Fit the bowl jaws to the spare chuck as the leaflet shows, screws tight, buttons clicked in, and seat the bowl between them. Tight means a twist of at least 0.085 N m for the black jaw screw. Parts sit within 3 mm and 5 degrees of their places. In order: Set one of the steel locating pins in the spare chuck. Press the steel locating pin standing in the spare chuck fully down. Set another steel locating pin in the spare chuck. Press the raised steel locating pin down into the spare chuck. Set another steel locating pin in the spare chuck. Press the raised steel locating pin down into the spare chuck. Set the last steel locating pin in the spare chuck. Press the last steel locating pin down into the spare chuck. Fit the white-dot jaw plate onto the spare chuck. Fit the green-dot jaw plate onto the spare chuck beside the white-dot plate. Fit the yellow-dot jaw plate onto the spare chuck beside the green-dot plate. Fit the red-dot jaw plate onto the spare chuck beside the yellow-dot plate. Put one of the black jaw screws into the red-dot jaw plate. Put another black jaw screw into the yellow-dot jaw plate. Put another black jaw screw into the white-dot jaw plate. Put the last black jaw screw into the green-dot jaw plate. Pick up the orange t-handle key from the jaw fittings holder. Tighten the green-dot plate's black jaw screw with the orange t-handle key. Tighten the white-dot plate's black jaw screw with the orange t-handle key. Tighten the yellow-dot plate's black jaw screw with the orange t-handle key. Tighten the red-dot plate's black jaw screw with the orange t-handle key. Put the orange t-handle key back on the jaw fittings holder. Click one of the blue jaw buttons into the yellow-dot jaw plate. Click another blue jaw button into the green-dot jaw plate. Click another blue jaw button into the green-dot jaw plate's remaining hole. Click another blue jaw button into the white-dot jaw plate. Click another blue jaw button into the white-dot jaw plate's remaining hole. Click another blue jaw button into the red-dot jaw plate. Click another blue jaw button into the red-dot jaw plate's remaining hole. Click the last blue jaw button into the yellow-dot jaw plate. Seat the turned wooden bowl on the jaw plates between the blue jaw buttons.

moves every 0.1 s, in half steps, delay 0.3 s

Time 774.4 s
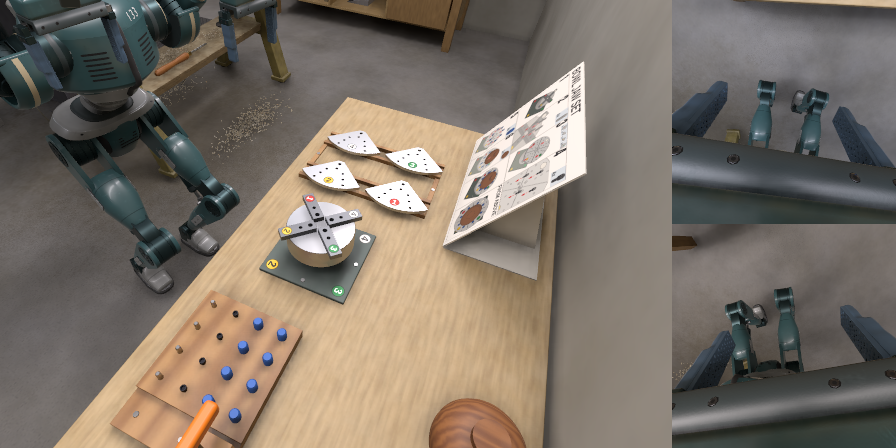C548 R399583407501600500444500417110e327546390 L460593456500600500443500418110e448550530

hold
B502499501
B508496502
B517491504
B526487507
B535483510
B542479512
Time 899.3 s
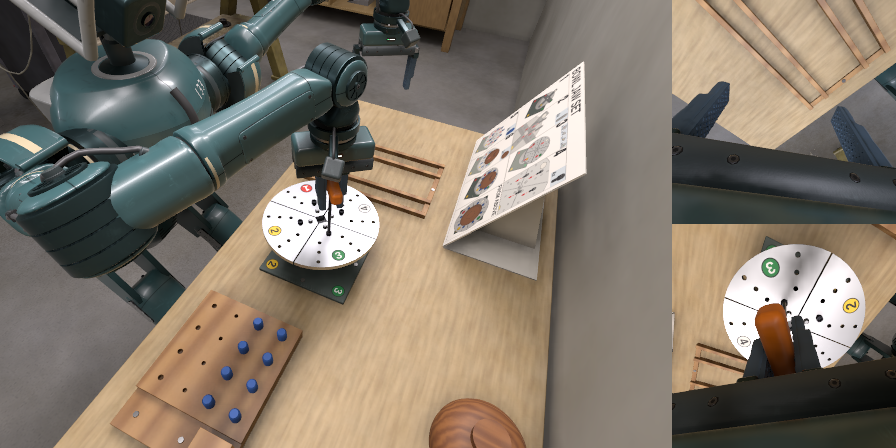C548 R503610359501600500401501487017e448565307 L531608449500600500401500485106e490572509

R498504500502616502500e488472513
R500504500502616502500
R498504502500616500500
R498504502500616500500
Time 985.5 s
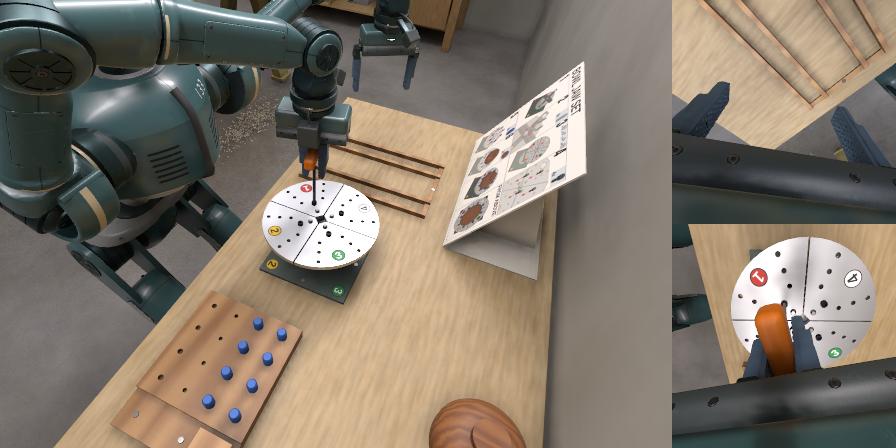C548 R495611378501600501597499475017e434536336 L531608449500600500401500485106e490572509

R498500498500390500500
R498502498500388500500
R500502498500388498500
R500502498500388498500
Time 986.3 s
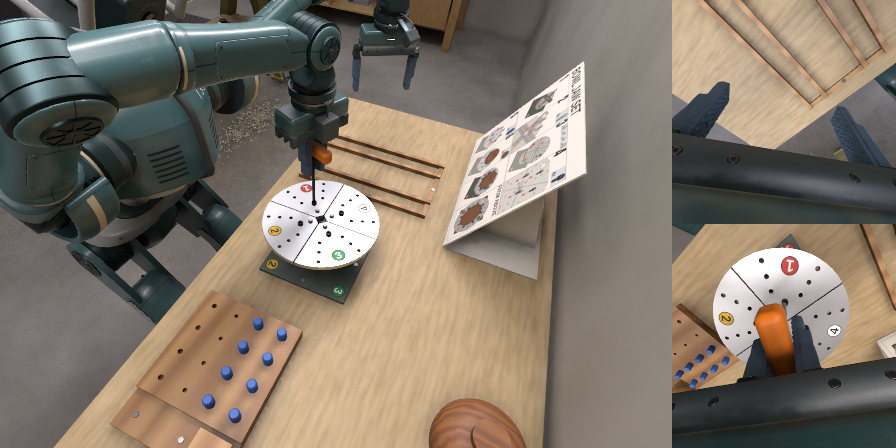C548 R495608378501600501567499574017e441545324 L531608449500600500401500485106e490572509

R500500500500388498500
R500500500500388500500
R502500500498388500500e516526490
R502502498500388500500e511518494
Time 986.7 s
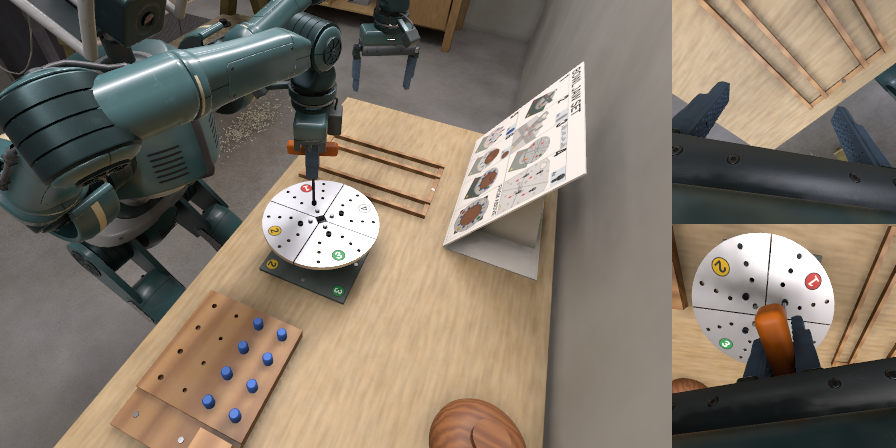C548 R495608377501600501494499600017e445551319 L531608449500600500401500485106e490572509

R502500500500388500500
R502500500500388500500
R502502500500388500500
R502502500500386500500e517526494
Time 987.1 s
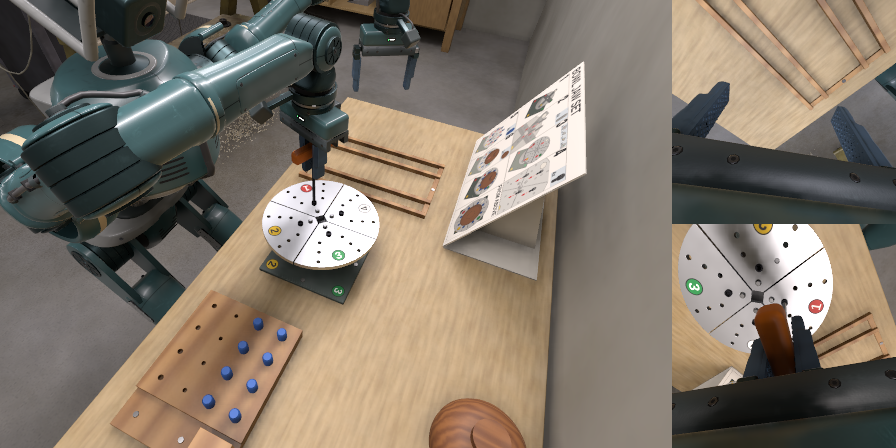C548 R495608377501600501424500565017e449557316 L531608449500600500401500485106e490572509

R502500500498386498500
R500500502498388498500
R500502502500388500500
R500502502500388502500
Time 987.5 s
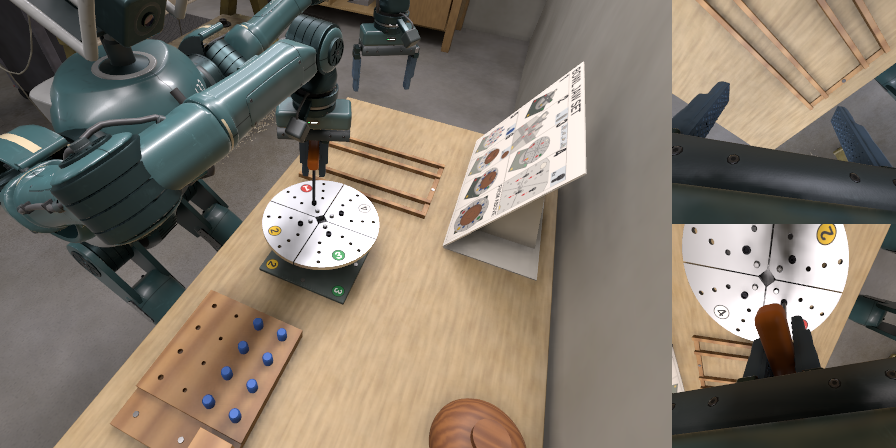C548 R495609377500600501401501490017e453563314 L531608449500600500401500485106e490572509

R500500502500388500500e513524501
R500500502498388500500e505506503
R500500502498388500500e500498502
R500502502500394500500
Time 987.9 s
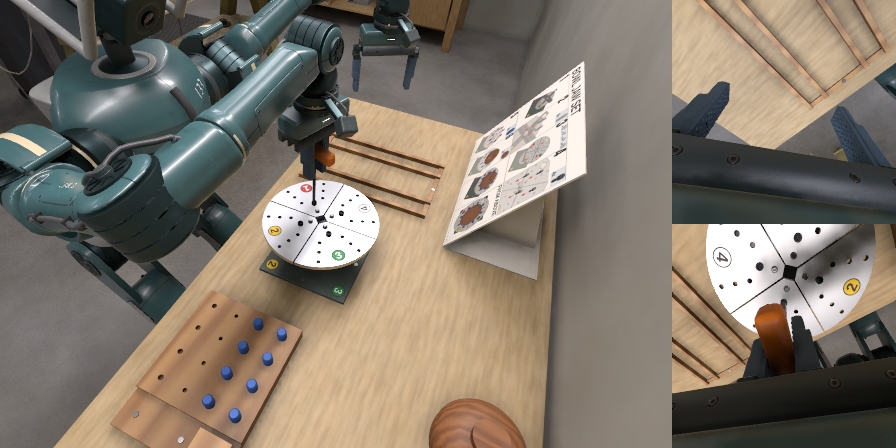C548 R495609377501600501438501421017e456569314 L531608449500600500401500485106e490572509

R500508502500432500500
R500512500500472500500
hold
hold
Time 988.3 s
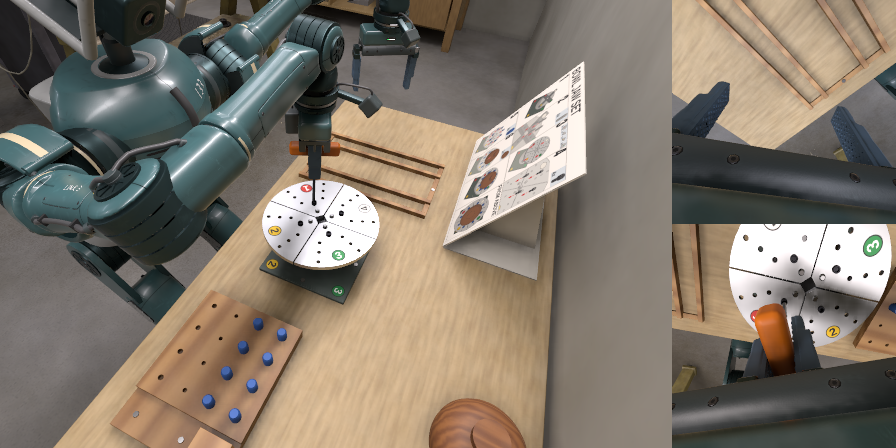C548 R495609378501600501512501401017e457571314 L530608449500600500401500485106e490572509

R500504500
hold
R500504500500508500500
R500504498500546500500
R500504498500588502500e487478499
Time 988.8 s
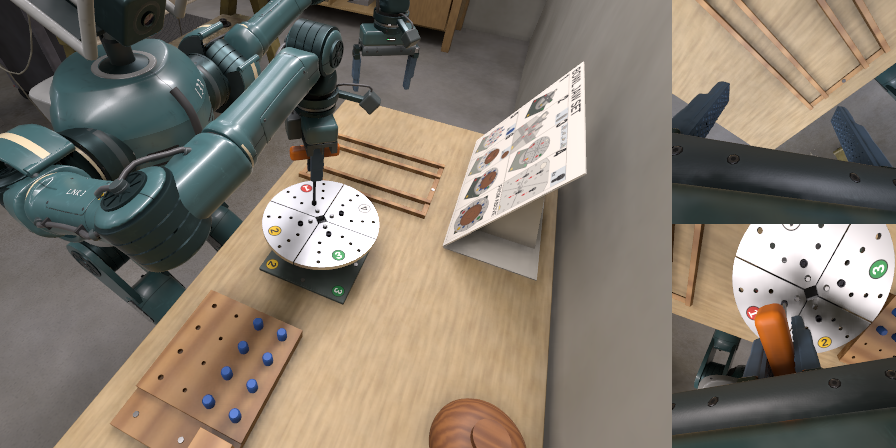C548 R496610378501600501525501403017e458573314 L531608449500600500401500485106e490572509

R500504498500612502500
R500504498500618502500
R498504498500618500500
R498504498500616500500e482470502
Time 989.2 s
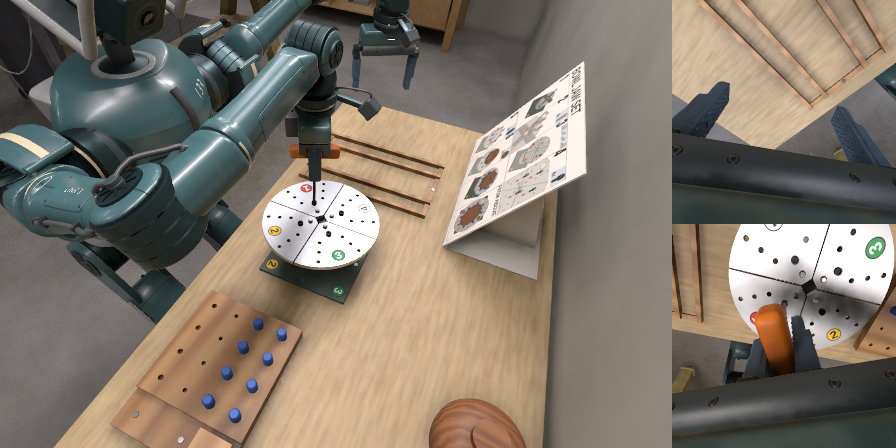C548 R496610378501600501495501400017e457571314 L531608449500600500401500485106e490572509

R498504498500616500500
R498504498500618502500
R498502498500618502500e481470508
R498502498500616502500
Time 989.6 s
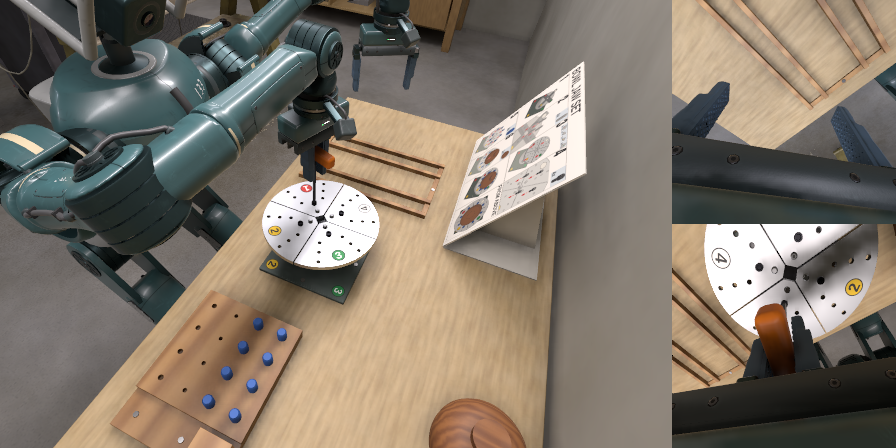C548 R495610377501600501423502436017e453565314 L531608449500600500401500485106e490572509

R498502500500616500500
R496502501500616500500e480466512
R498502500500614500500
R498502500500614502500e479464519
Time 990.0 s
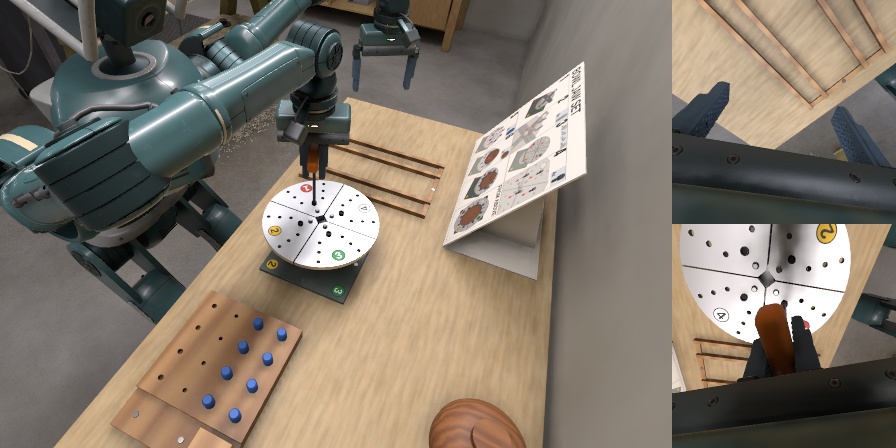C548 R495610377501600501401501513017e450559316 L531608449500600500401500485106e490572509

R498502500500616502500
R498502502500616502500
R498502502500614502500e477466527
R498502502500614502500
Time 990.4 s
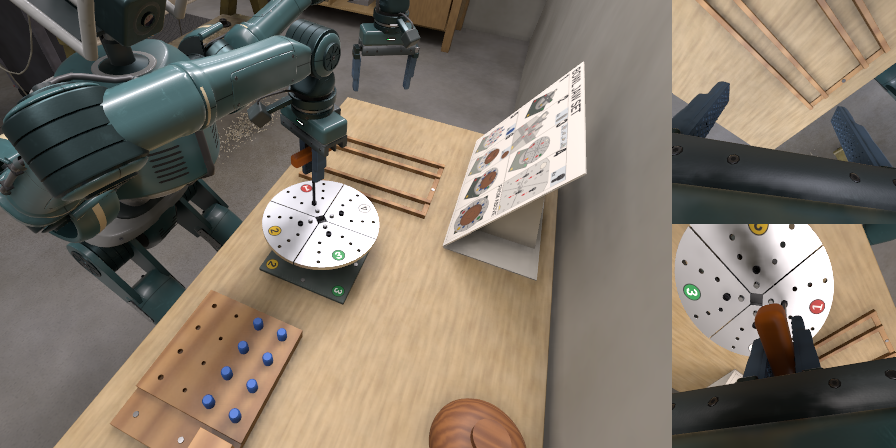C548 R495610377501600501442500581017e446552319 L531608449500600500401500485106e490572509

R498502502500614502500
R498500502500614502500
R498500502500614502500e476468542
R498500502500614502500
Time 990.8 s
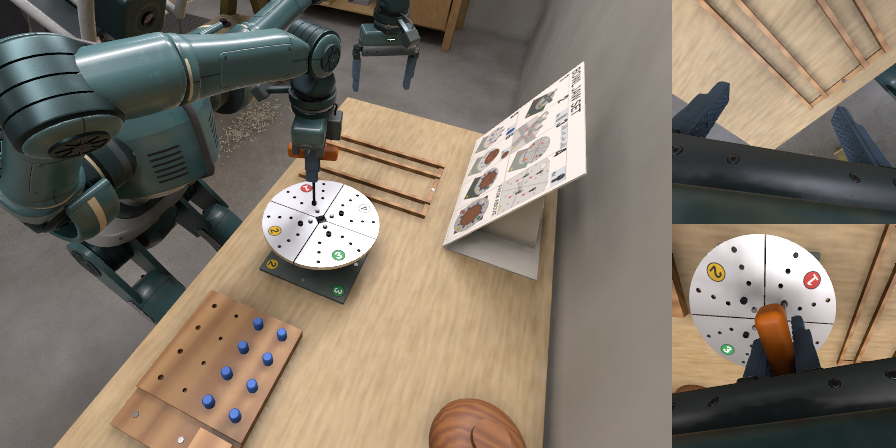C548 R495610378501600501520498598017e441545324 L531608449500600500401500485106e490572509

R498500502500614502500e483478536
R500500502500614502500e490488522
R500500502500614502500e497494515
R500498502500606502500
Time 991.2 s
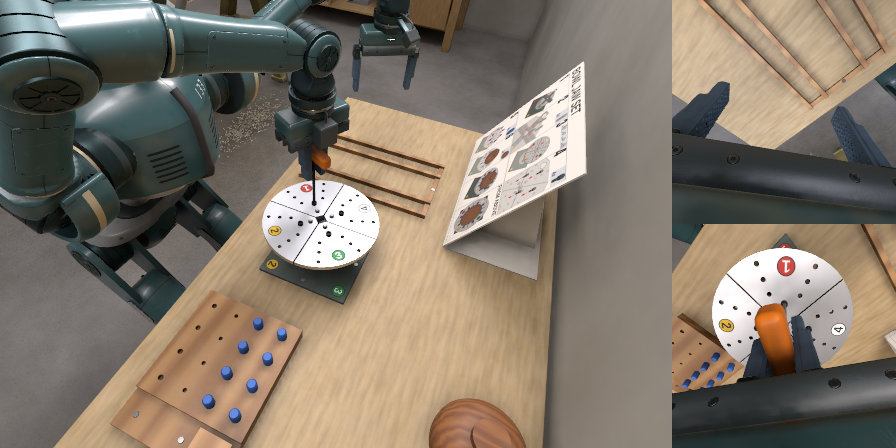C548 R495611378502600501585498552017e436538332 L531608449500600500401500485106e490572509

R498490500
R498484500500500502500
R498486500500444502500
R500496500500406500500
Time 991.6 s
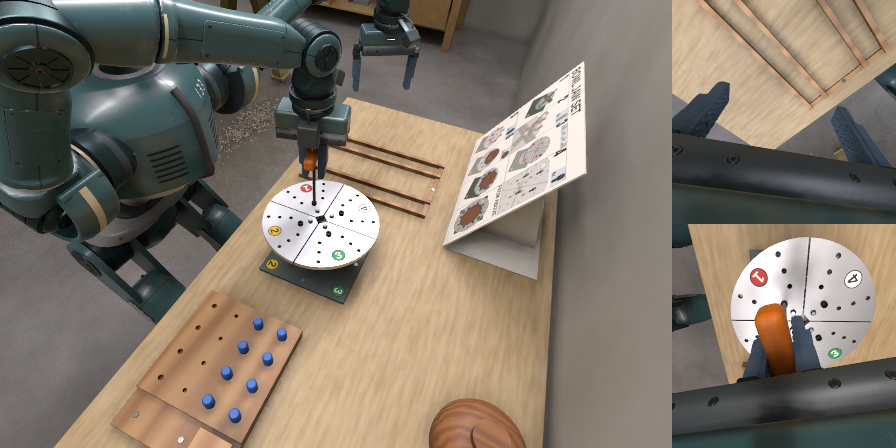C548 R495611378502600501597499475017e434536336 L531608449500600500401500485106e490572509

R500500498500390500500
R498500498500388500500
R500500498500388498500
R500502498500388498500
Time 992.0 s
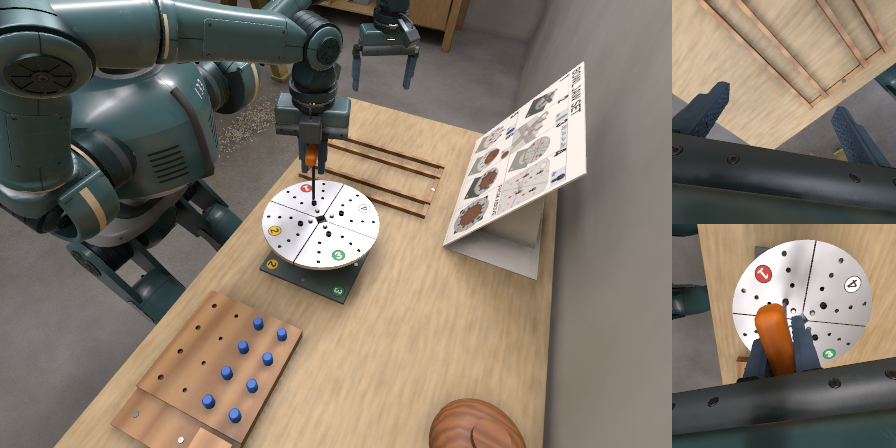C548 R495609378501600501600499502017e436538333 L531608449500600500401500485106e490572509

R500502498500388500500
R500502498500388500500e519530475
R500500498500388500500
R500500498500388498500
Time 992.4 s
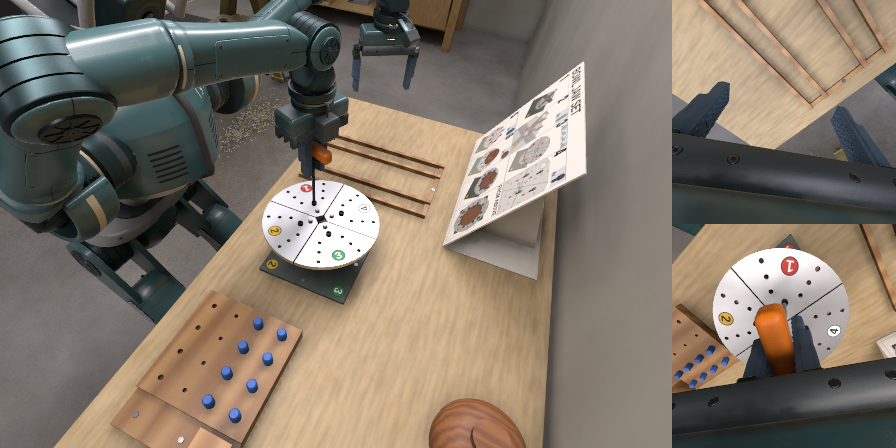C548 R495609378501600501567498574017e441544324 L531608449500600500401500485106e490572509

R502500498500388498500
R502502498500388500500
R502500500498388500500e520528488
R502500500498388500500e511516494
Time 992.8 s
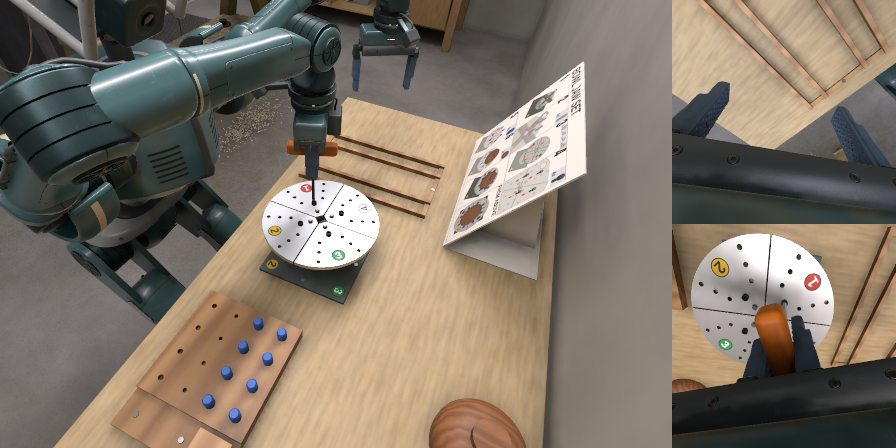C548 R494609378501600501494499600017e445551319 L531608449500600500401500485106e490572509

R500500500500388500500
R500502500500388500500
R502502500500388500500e516528490
R502500500500388500500
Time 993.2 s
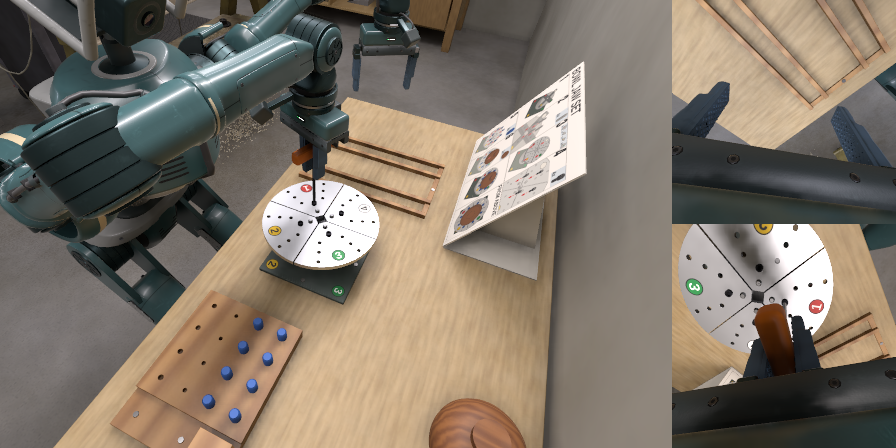C548 R495609377501600501424500565017e449557316 L531608449500600500401500485106e490572509

R502500502500386500500
R502502502500386500500
R502502502500388500500e514524499
R500500502500388498500
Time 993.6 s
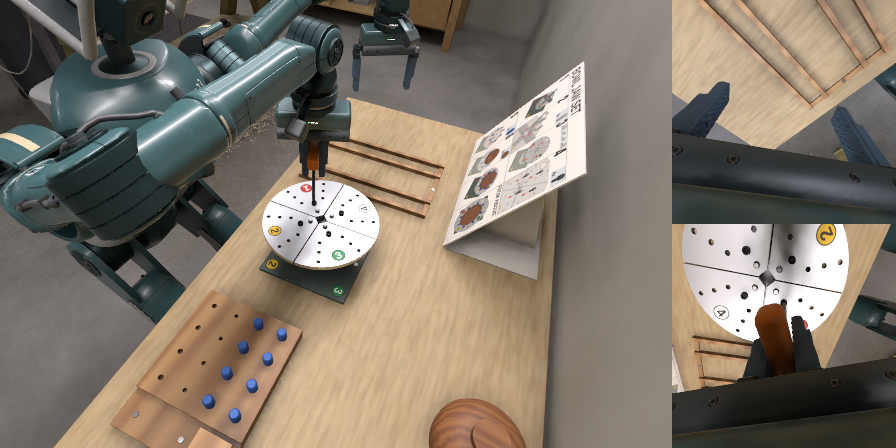C548 R495609377501600501400501490017e452563314 L531608449500600500401500485106e490572509

R500500502500388498500
R500500502498388500500e511520502
R500502502498388500500e503502503
R498502502498394500500
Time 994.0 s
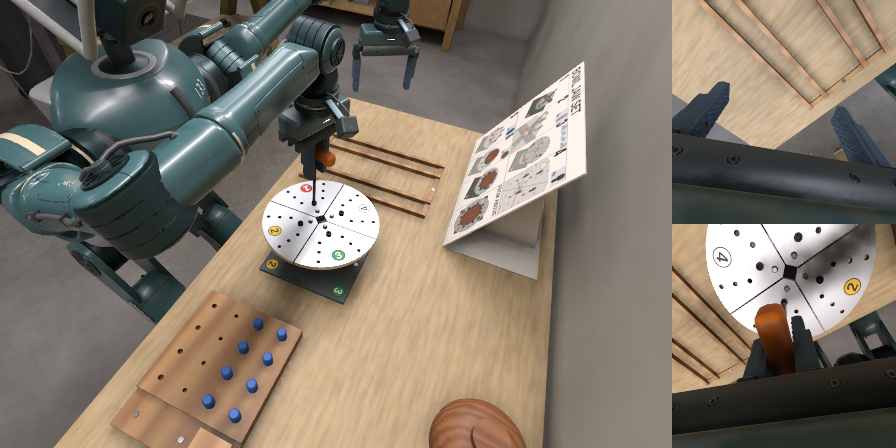C548 R495609377501600501438502421017e455568314 L531608449500600500401500485106e490572509

R500506500500432500500
R500512500500472500500
R500510500
hold
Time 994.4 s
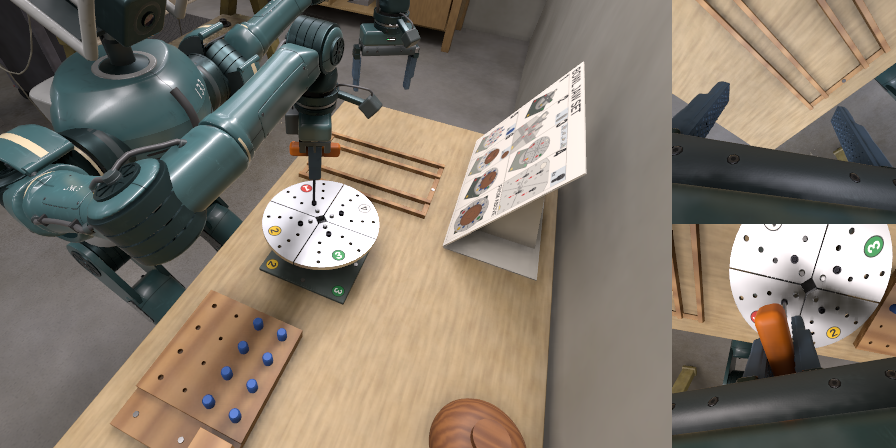C548 R495609378501600501513501401017e457571314 L531608449500600500401500485106e490572509

hold
R502504500
R502498500
hold
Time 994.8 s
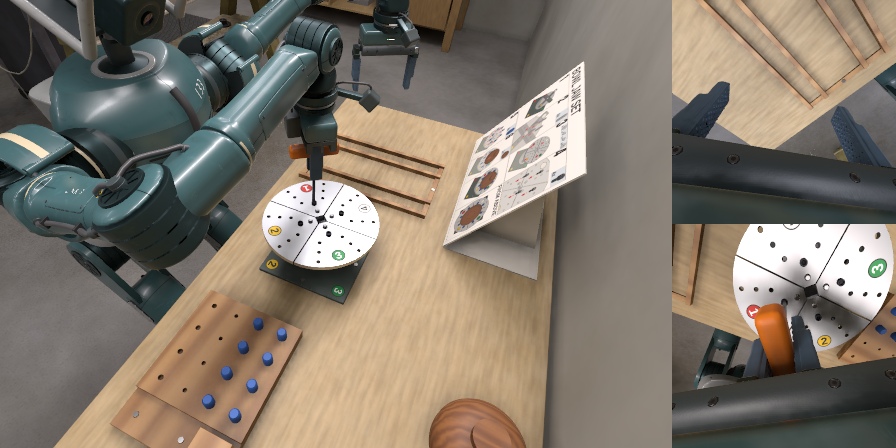C548 R495609378501600501525500403017e457572314 L530608449500600500401500485106e490572509

R502498500
R502504500
R500510500
R500510500
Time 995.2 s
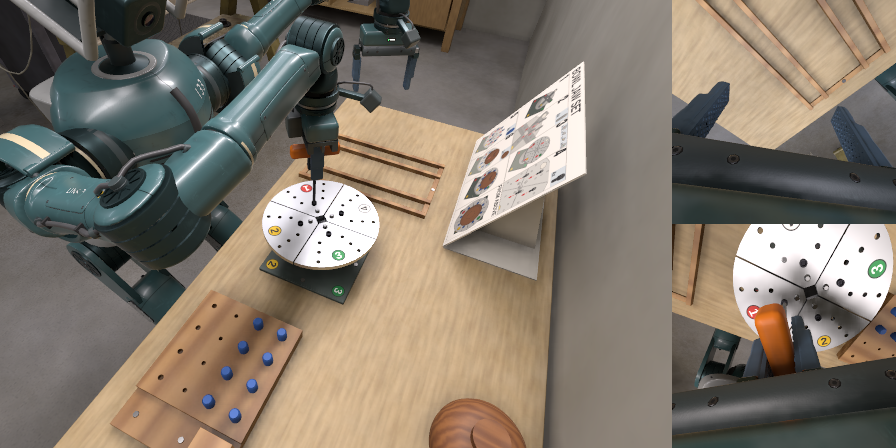C548 R496609378501600501525501403017e457572314 L531608449500600500401500485106e490572509

hold
hold
R500504498500546500500e492486500
R500504498500592500500
R500504498500614500500
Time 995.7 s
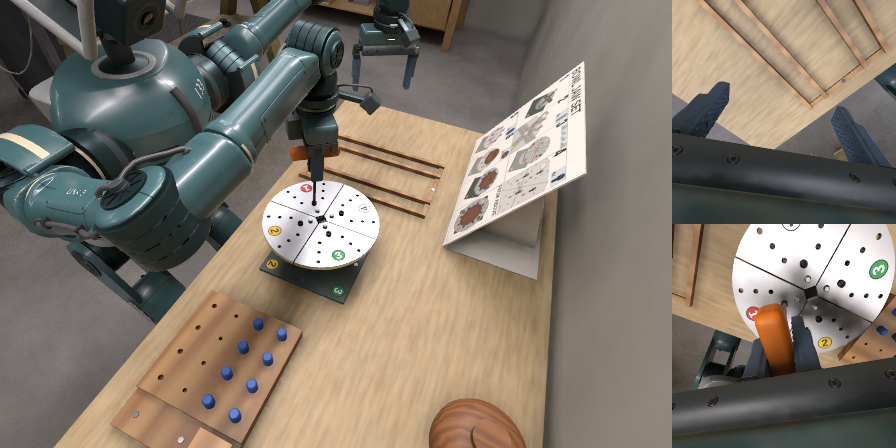C548 R496610378501600501525501403017e458573314 L530608449500600500401500485106e490572509

R500504498500616502500e486472501
R500504498500616502500
R500504498500616500500
R498502498500616500500
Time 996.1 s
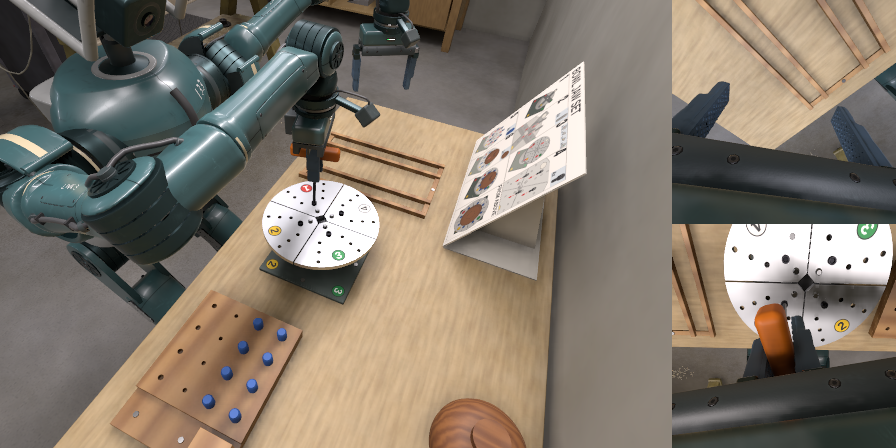C548 R496610378501600501474501403017e456569314 L530608449500600500401500485106e490572509

R498502498500616500500e480468504
R498502498500616500500
R498502498500614500500
R498502498500614500500e480468512
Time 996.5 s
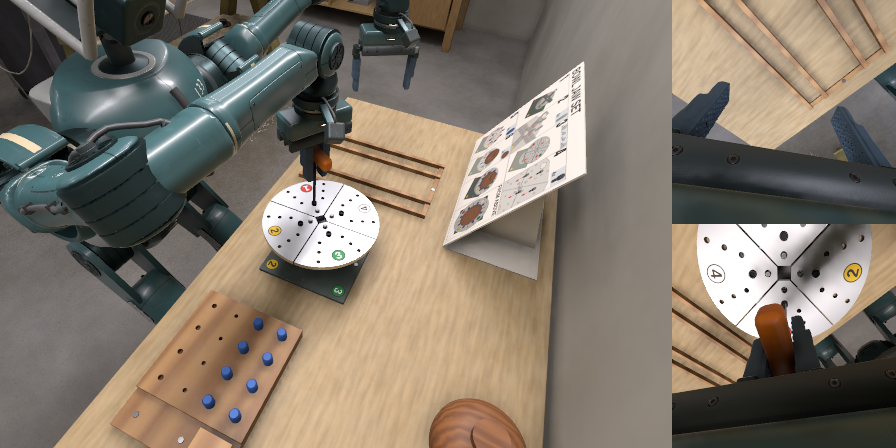C548 R496610377501600501412501453017e453563314 L530608449500600500401500485106e490572509

R498502500500614500500
R498502500500614500500
R498502500500614502500e478464521
R498502500500616502500
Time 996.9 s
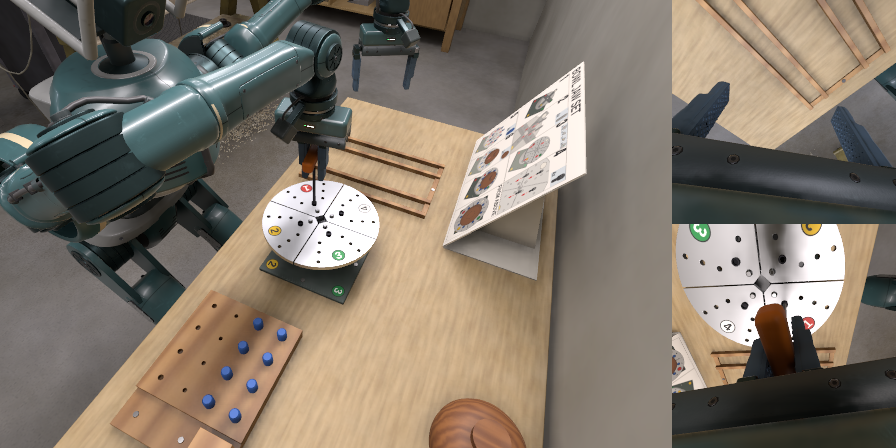C548 R495611377501600501406501533017e449557316 L531608449500600500401500485106e490572509

R498502502500616500500
R498502502500614500500
R498500502500614502500e478466533
R498500502500614502500
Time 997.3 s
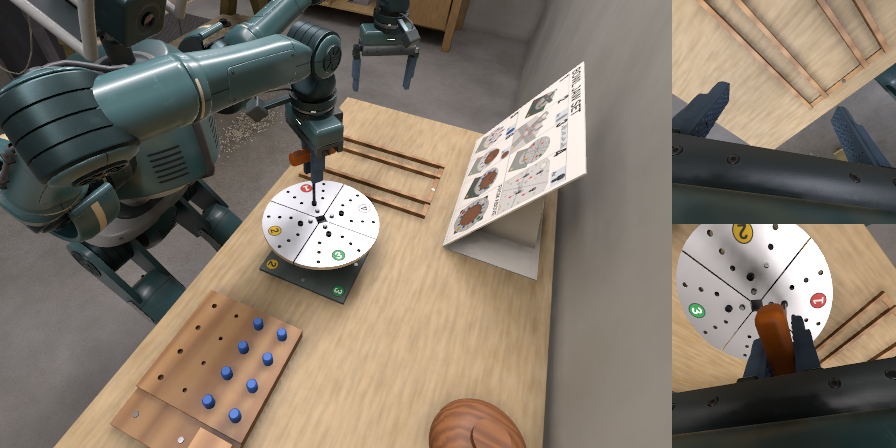C548 R495611377501600502460499592017e444550320 L531608449500600500401500485106e490572509

R498500502500614502500
R500500502500614502500
R501500504500614502500
R501500504498614502500e485480536
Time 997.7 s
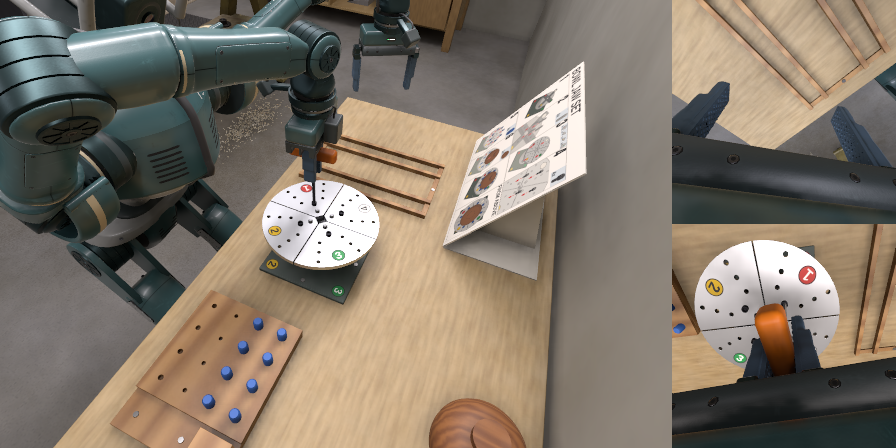C548 R495611378501600502540498592017e439543326 L531608449500600500401500485106e490572509

R500500502500614502500e492488522
R500500502502616502500e494492518
R500498502502606502500
R500490502
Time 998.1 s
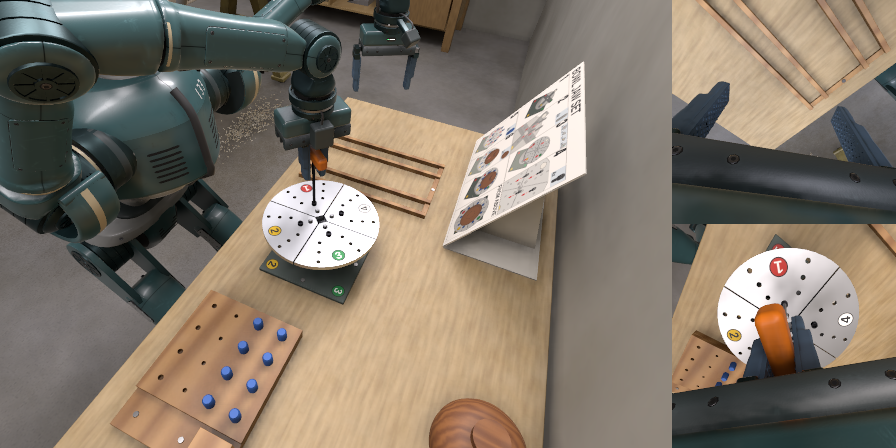C548 R495611378501600501594498534017e435538334 L531608449500600500401500485106e490572509

R498484502500500502500
R498486500500444500500
R500496498500408500500
R500500498500390500500
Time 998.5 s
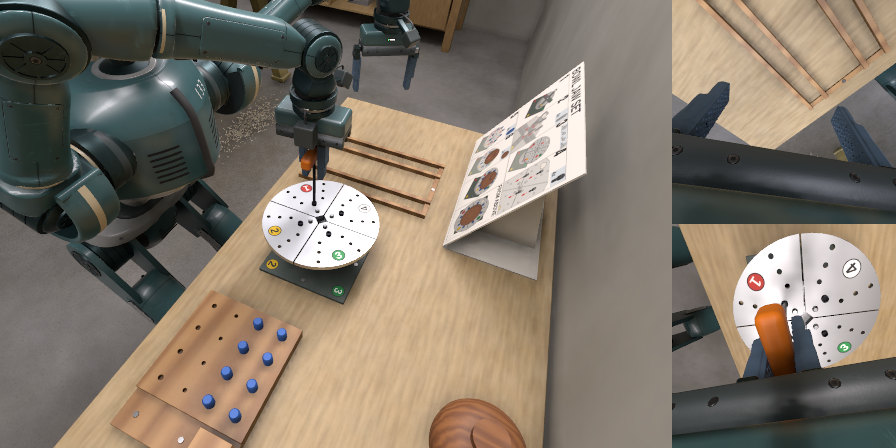C548 R495610378501600501595499468017e433535338 L531608449500600500401500485106e490572509

R500500498500388498500
R498500498500388498500
R498502498500388498500
R500502498498388500500e520528471
